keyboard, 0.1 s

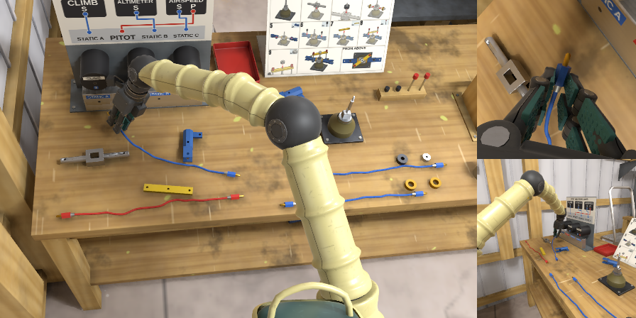R -240 1278 880, -39 92 -8, 65 34 68, 15. Camera 1354, 7 85 52, 100 -9 0

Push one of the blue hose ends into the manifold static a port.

> a7 f3 w1 k3 e6 j1 x15
